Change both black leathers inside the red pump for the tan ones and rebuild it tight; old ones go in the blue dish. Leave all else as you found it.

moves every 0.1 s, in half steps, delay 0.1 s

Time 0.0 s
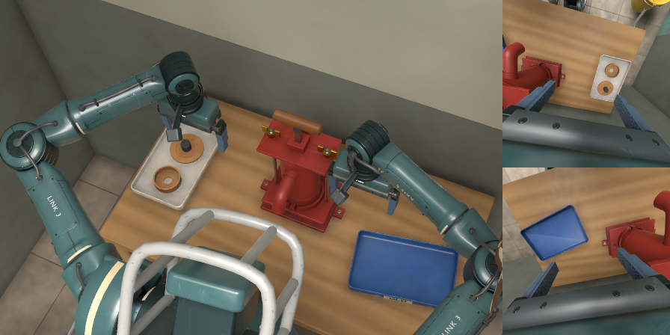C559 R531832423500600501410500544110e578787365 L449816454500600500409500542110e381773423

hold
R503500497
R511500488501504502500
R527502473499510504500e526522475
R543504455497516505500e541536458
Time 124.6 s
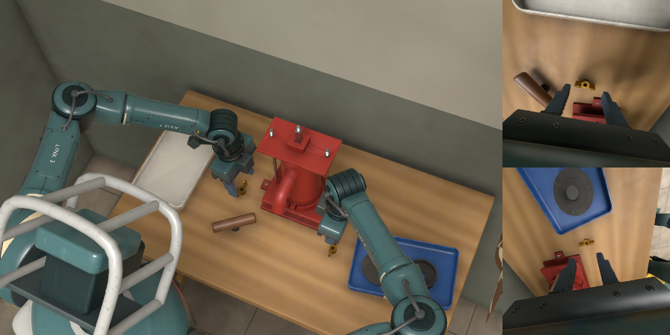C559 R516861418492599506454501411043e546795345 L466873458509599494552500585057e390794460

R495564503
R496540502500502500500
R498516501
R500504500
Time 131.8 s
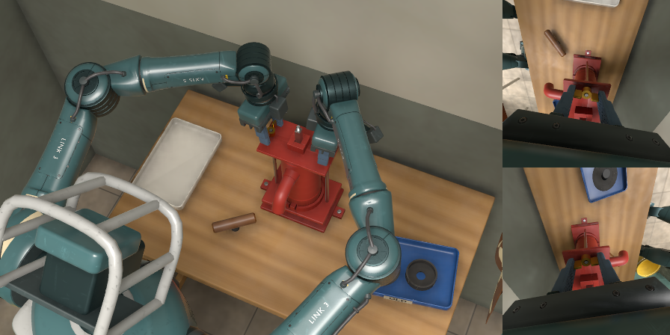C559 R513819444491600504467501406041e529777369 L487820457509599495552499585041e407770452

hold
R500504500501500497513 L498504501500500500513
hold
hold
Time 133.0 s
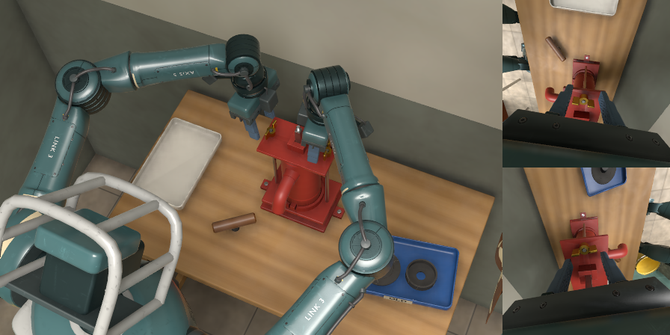C559 R509817446491599504467501406048e527776371 L482817461509599495552500585044e403769453

R501498511500500500460 L503500510500500500460
R511500517500500500466 L514502513
R517500520 L523502518
R525500519 L531500513
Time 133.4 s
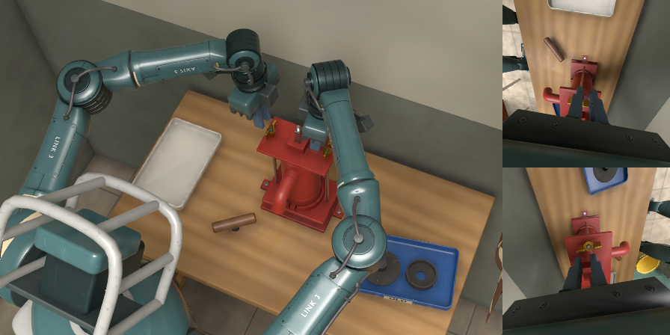C559 R509816449490599503467500406012e524776373 L483817463509599495552500585008e404770453

R539502509 L540500500
R546502492 L544500480
R549502477 L541500466
R539502462 L528500454
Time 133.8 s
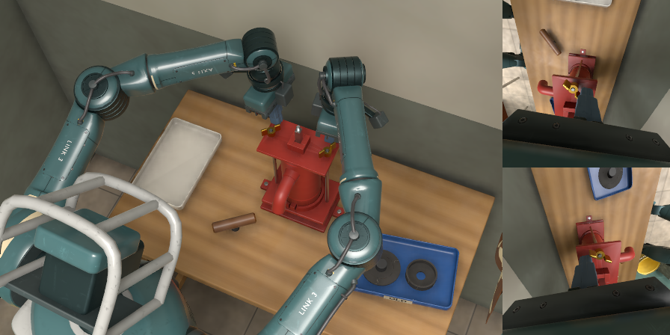C559 R517816450490599503467500406000e523776375 L491817462509599495552500585000e412770450

R513500451 L503500449
R485498449 L476500454
R467498454 L457500464
R455498474 L447500484
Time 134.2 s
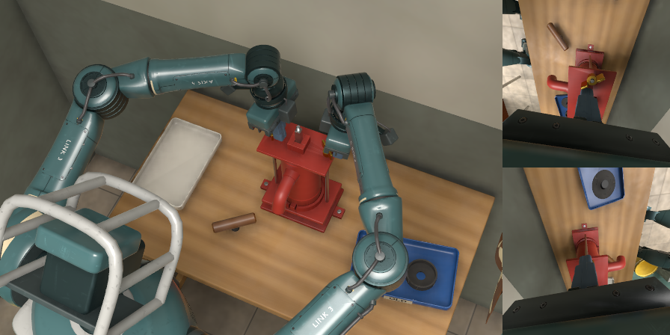C559 R518817440491599503467500406000e532777366 L490817452509599495552499585000e412769450

R446498500 L445500510
R450500526 L458502533
R463500541 L478502549
R485502550 L501500555
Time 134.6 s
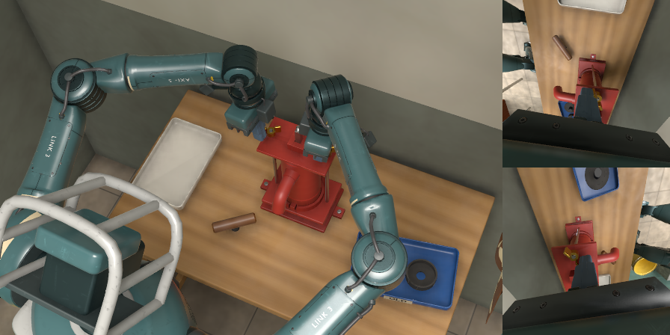C559 R509816441491600503467500406000e531776366 L481817455509599495552499585000e401769454

R509502554 L522500552
R531502543 L539502536
R547502521 L549502513
R555502497 L551500485
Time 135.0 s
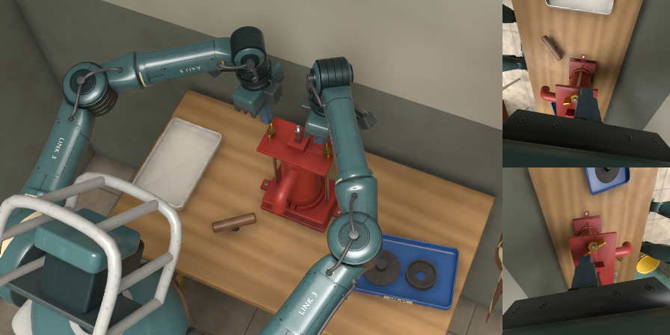C559 R511816450490599503467499406000e523776375 L486817464509599494552500586000e406770453

R554502479 L547500465
R542502463 L530500453
R513500451 L504500446
R485498449 L477500451e467484510
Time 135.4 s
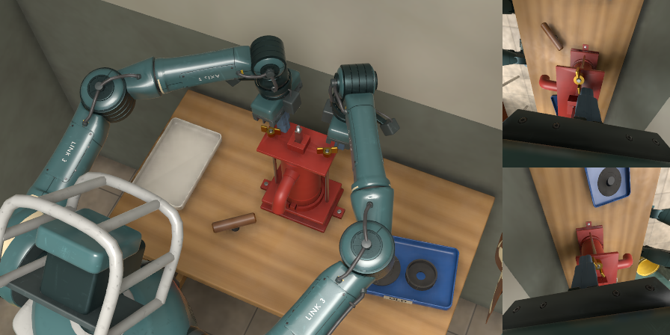C559 R521817445490599503467500406000e527777371 L493817457509600495552500585000e415770449

R467498454 L459500463
R454498472 L447500484
R445498499 L446500509
R454500512 L458500519
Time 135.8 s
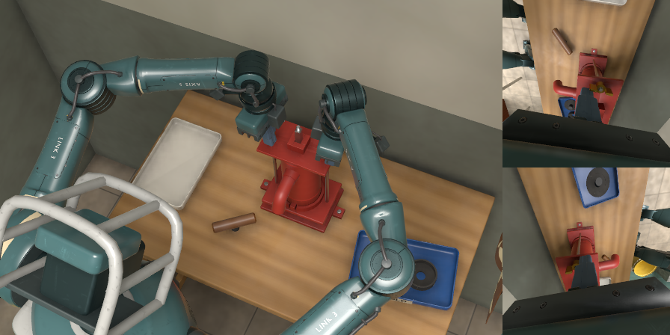C559 R514817438491599504467500406000e534777363 L485817451509599495552499585000e406768452

R475500508 L478500514
R495500503
hold
hold
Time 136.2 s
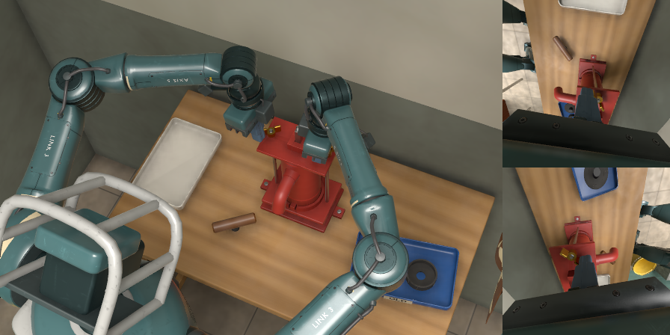C559 R509817439490599503467500406000e532776366 L481817454509599495552500585000e401768454

hold
hold
R501500502
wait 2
R494502523 L498500523
R487502545 L501500547
R500502556 L514500558
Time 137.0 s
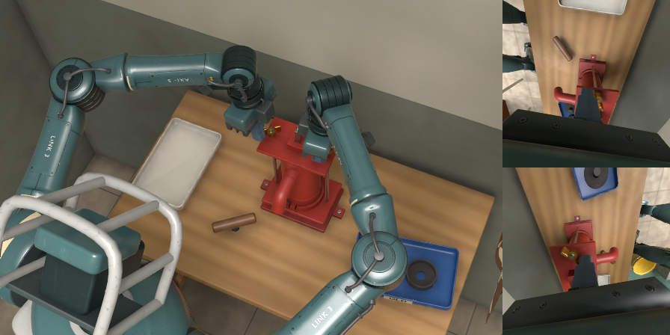C559 R509817441490599503467500406000e531776367 L480817455509600495552500585000e401768454

R517502552 L529500548
R541502531 L542500526
R552502509 L550502497
R556502487 L552500474
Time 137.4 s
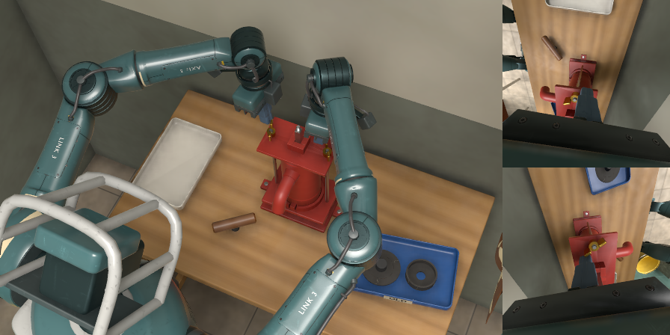C559 R511817451490599503467499406000e522776375 L485817464509599495552500586000e408770452

R548502471 L543500460
R525500456 L517500449
R497498450 L489500447
R475498452 L465500457
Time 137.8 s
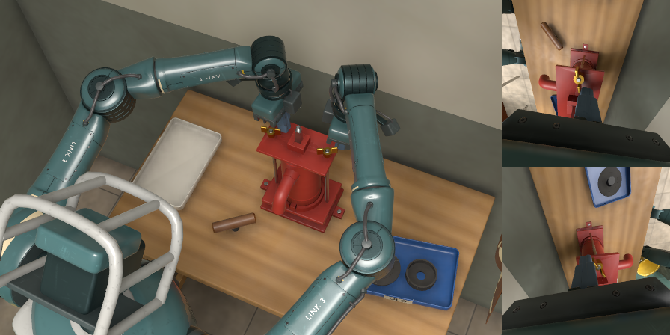C559 R521817446490599503467500406000e528777370 L493818457508600495552500585000e414770449

R462498461 L452500473
R450498485 L445500499
R446498512 L450500521
R455500534 L466502542
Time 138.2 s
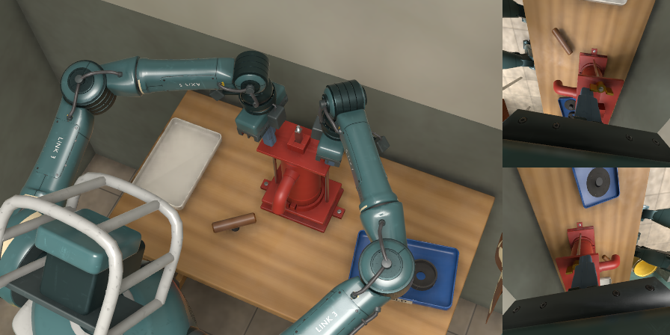C559 R514817438491600504467500406000e534777364 L485818451509599495552499585000e405768453

R470500547 L487500554
R498502553 L512502554
R519504551 L528502546
R540504534 L544502525
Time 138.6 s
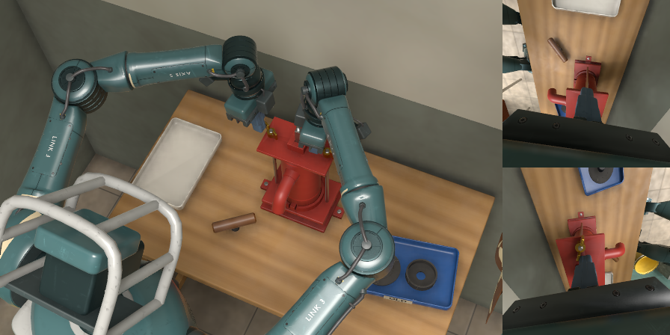C559 R508817446490599503467500406000e526776372 L481818461509599495552500585000e402770454

R553502511 L553500498
R556500487 L552500474
R550500470 L540500459
R526500458 L515500450
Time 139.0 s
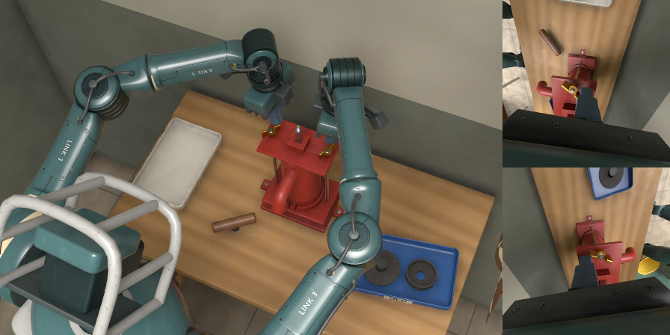C559 R517817450490599503467500406000e524777374 L491818462509599495552500585000e413771450

R499500449 L491498446
R475498450 L467498456
R461498459e524492468 L454500472
R450498485 L447500498
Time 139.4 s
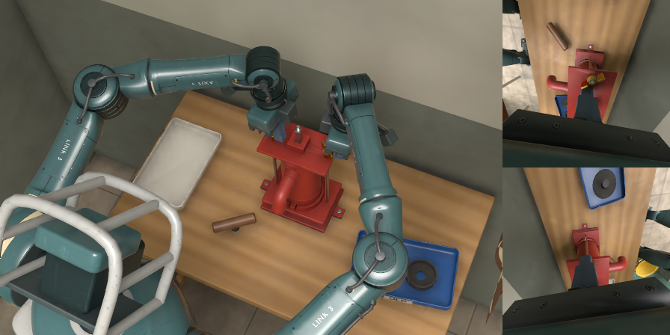C559 R519818440491599504467500406000e533777365 L490818452509599495552499585000e410769451

R447500511 L450500521
R455500534 L465502541
R471500549 L486502552
R498502553 L512502554
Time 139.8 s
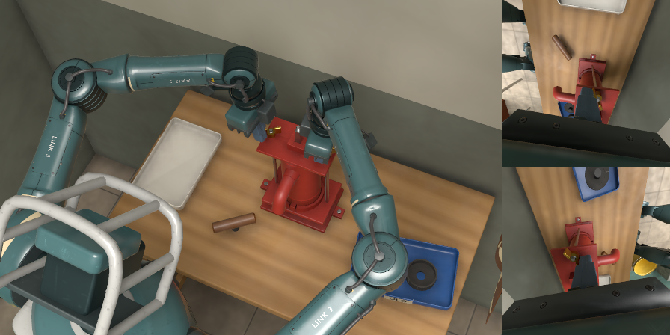C559 R509817441491600503467500406000e531776367 L481818455509599495552499585000e401769454

R519502551 L528502546
R536502535 L541500528
R545502513 L547500503
R545500495 L542500485
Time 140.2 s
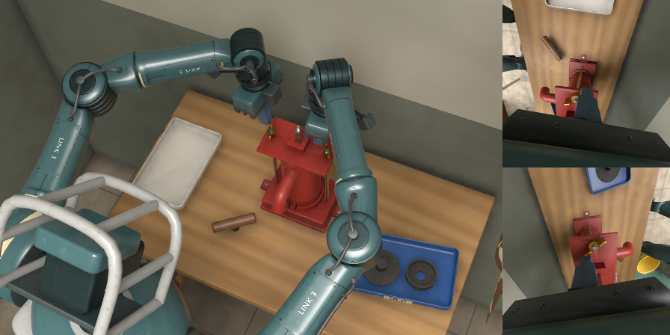C559 R511817451490599503467499406000e522776375 L485818464509599495552500586000e407771452

R537500490 L533500481
R522500491 L520500486
hold
hold
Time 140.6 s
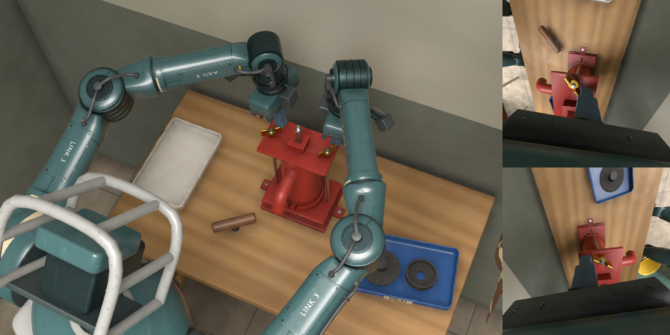C559 R519817450490599503467500406000e524776374 L492818461509600495552500585000e414771449

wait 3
R497500499
hold
L497498499
hold
hold
R496486502 L497490504
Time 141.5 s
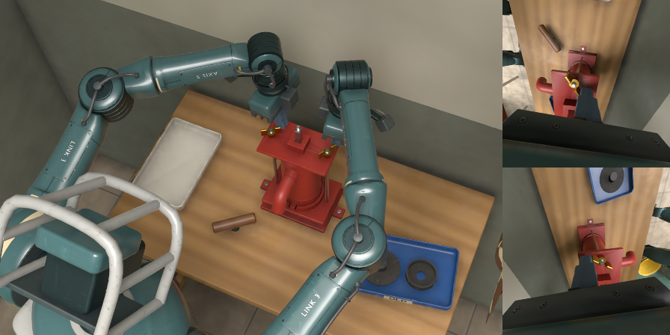C559 R519818449491599503467500406000e524776374 L492818461509599495552500585000e414771450

R498474501 L496480505500500500534
R507466483 L492474497501496502500
R518472464500496500534 L487476491501490506500
R521480458502480499500 L485486488504486507500
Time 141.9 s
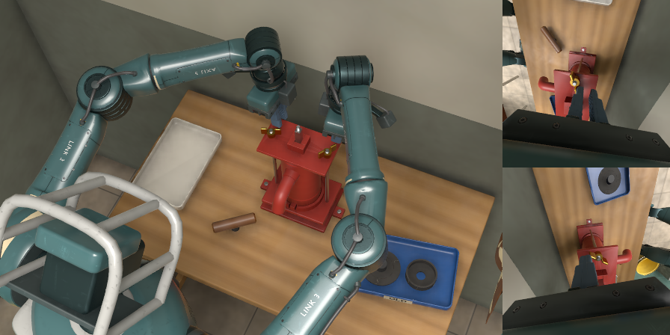C559 R519812447490599503467500405000e524774373 L491814461508600496550500587017e413769449

R518488466504460498500 L482498487505484509500
R514496479505436497500 L483506489505484509500
R510498488507416496500 L485506488505486509500
R505500493507408496500 L490518489503492505500
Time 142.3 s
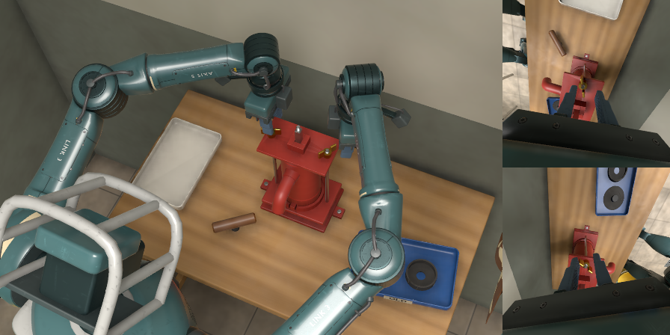C559 R523810441491600503503503400031e530773366 L487814459502600499540500592034e412767449

R506500495508404494500 L495528494499496503500e496502502
R509502495506404495500 L497532499
R508502494506402495500 L500524500500506500476
R506500495505404497500 L500516500500542500500
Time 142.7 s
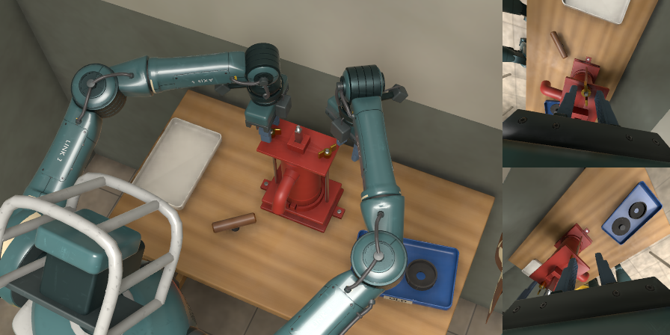C559 R524810440494600502567506426034e531774366 L486819458500600500538500593034e412767449

R506500495505404497500 L500504500500580500500
R506500495504404495500 L500500500500592500500
R508500494504404495500 L500500500500590500500
R506500495505402497500 L500500500500588500500
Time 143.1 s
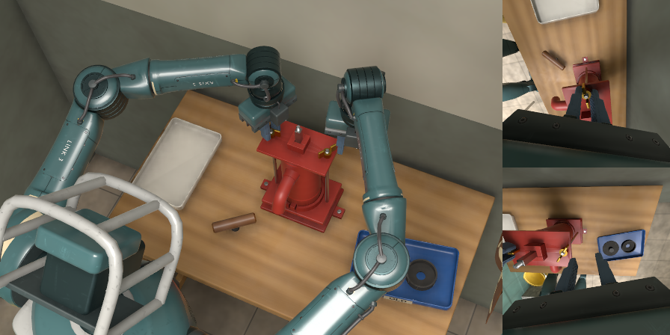C559 R526810438496600502599505488034e532775365 L486820458500600500580500560016e412769450

R506500495504404498500 L500500500500586500500
R508500494503404496500 L500500500500586500500
R508500494503404496500 L499500498500586500500
R508500494503404496500 L499500498500588500500
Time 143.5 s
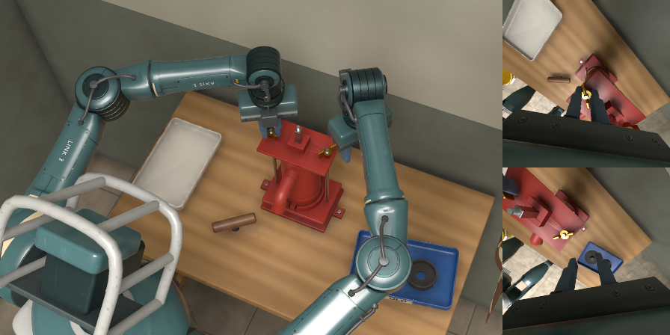C559 R527810437497600501584502555034e533776364 L486820458500600500600500501016e412771451

R506500495501402497500 L497500499500588500500
R506500495501406497500 L497500499500586500500
R504500495501412497500 L498500501498582501500
R504498495500434500500 L498500501498554501500
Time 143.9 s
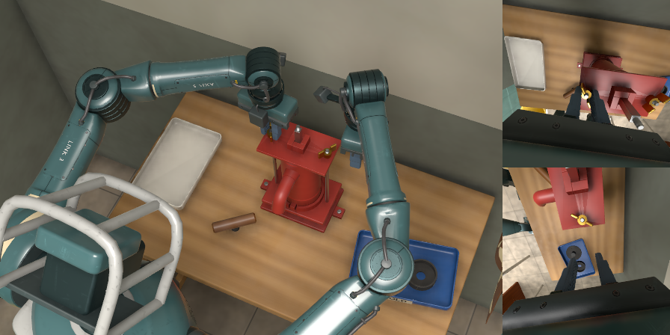C559 R529810436499600501529500596034e533776364 L486820458501600500582500443017e412773451

R504500498500456500500 L498500501500526500500
R502500499500478500500
hold
hold
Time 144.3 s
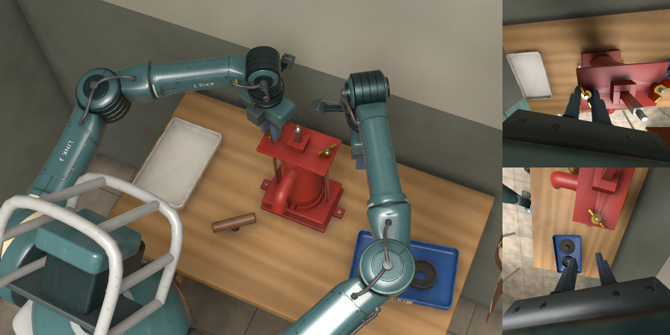C559 R529810436500600500500500600034e534776363 L486820458501600500573499432019e412774451

hold
L498500501500506500515
hold
hold
hold
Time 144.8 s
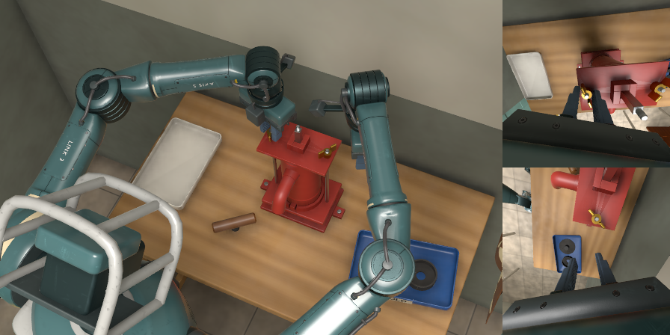C559 R529810436500600500501500600034e534776363 L486820458501600500572499431028e412774451

hold
hold
L499492498
L500480500
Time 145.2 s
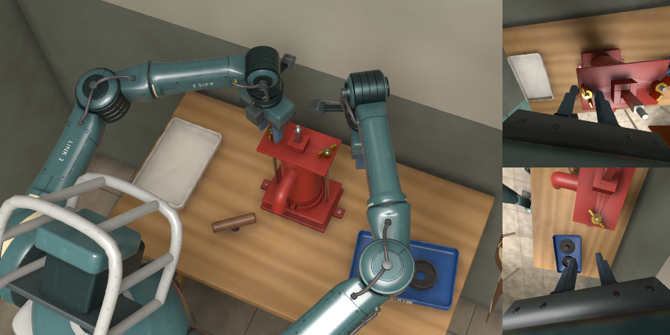C559 R529810436500600500501500600034e534776363 L486820458501600500571500430034e412774451

L496470497500502500500
L487466493500504500500
L467472483501506497500
L442488474504512494500
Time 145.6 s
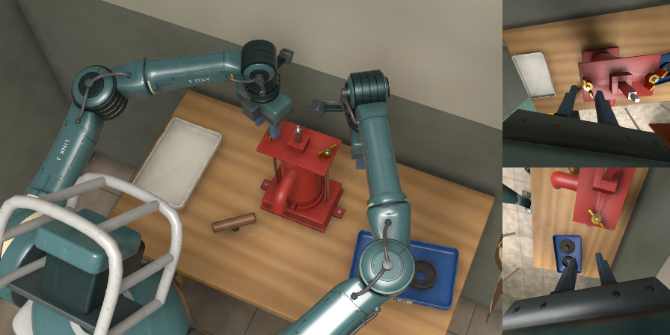C559 R529810436500600500501500600034e534776363 L484814457501600500570499429034e411771451

L423508463503516489500
L416518458503520489500
R495502503 L422536457503520489516e404516520
R488502506 L441562458503522489500e422526515
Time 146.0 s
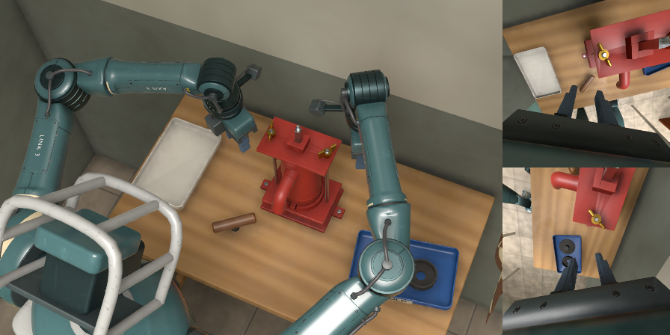C559 R529810436500600500501500600034e534776363 L468816449509600503560497420034e393771457

R472506516 L462584465503522489500
R454508528 L484598472503522489500
R443510534 L496604475504520491500
R440510533 L502602477506520490500
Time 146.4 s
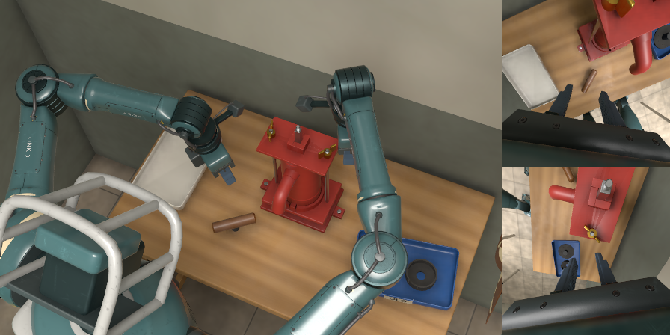C559 R522811440500600500501500600034e531776367 L462834442517598504547496412050e380779459

R456518525 L502600479506518490500
R473530514 L502602479506518490500e499548503
R489534505e501512502 L503598480506518490500e500544500
R498530501e505510497 L502588481506516490500
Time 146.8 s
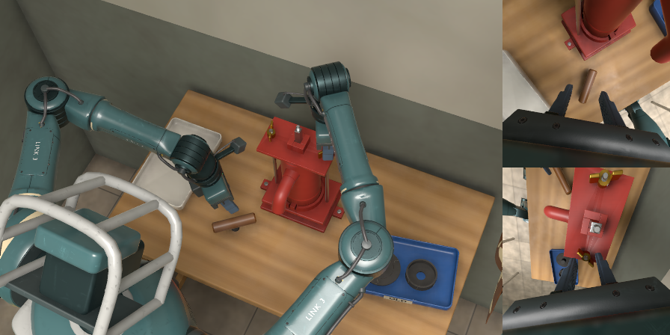C559 R514816444500600500501500600034e526778372 L462856437525597506534498406050e379790460

R500518500499524498476e502508499 L501572484505512493500
R500510500499564498500 L502550490504508495500
R500502500500592500500 L501526497503506496500
R501500502500598500500 L500508500
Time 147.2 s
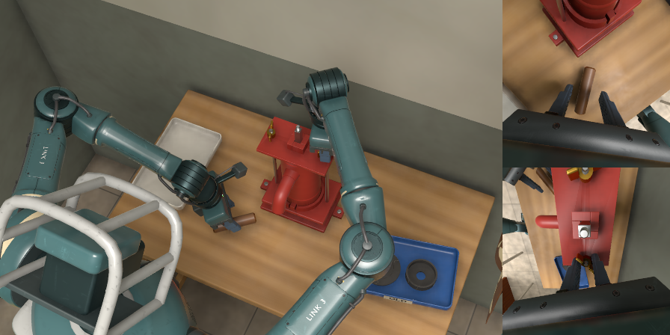C559 R514820444500600500530500595018e527780372 L463870435530595508526500403050e380798460

R501500502499598498500 L500502500500500500500
R501500502499596498500
R501500502500600500500
R501500502499602498500
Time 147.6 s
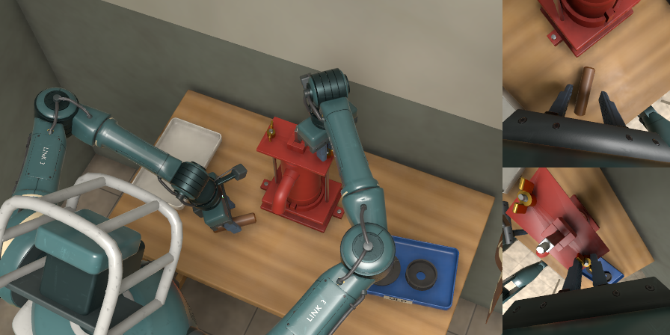C559 R514820444500600500584500554017e527779371 L463870434530595508525500403050e380799460

R499500503499602498500
R499500503497602499500
R499498503498600501500
R501498502500598500500
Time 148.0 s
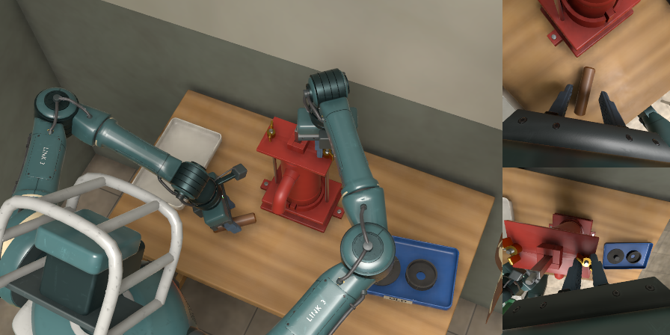C559 R514820444500600500599500488018e527779371 L463870434530595508525500403050e380799460

R501498502500576500500
R501498502498544501500
hold
hold
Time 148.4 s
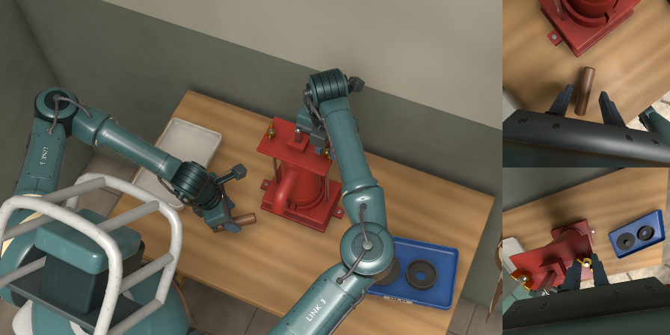C559 R514820444500600500588500452020e527779371 L463870434530595508525500403050e380799460

hold
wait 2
L500502500
hold
hold
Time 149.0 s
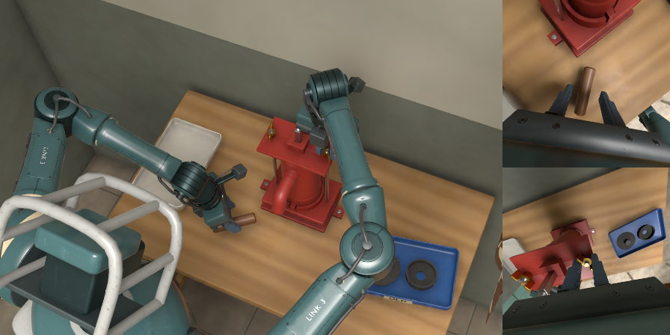C559 R514820444500600500587500451020e527779371 L463870435530595508525500403050e380799460

hold
R500498500500508500511
hold
hold
hold
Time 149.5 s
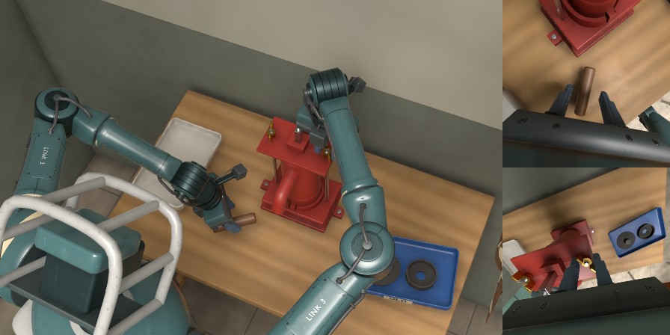C559 R514820444500600500586500449031e527778371 L463870435530595508525500403050e380799460

R498494501500502500503 L501504502
R498484501 L501512502
R504466498 L500524500
R512448494 L500534500500502500500
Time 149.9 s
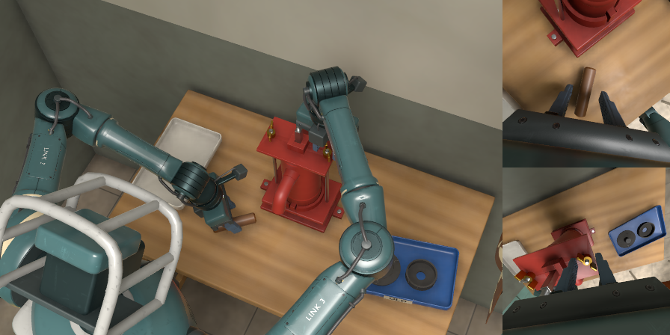C559 R514818444500600500585500447034e527778372 L463872435530595508525500403050e380799460

R517448489 L503534501
R519460488 L501528502
R513480491 L501518502
L500508500
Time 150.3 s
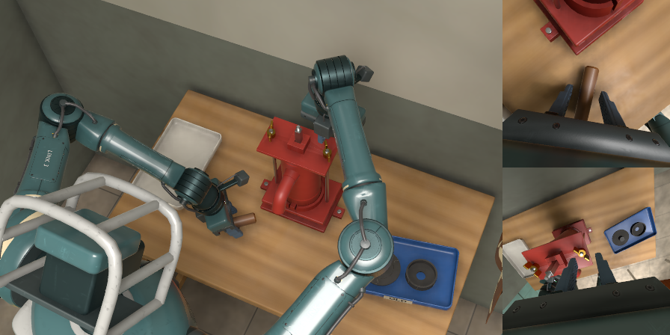C559 R517808442500600500585500447034e527773370 L463878435530595507524500403050e381803459

R502498499
hold
R500500500 L500498500500500500460
L500500500500500500460
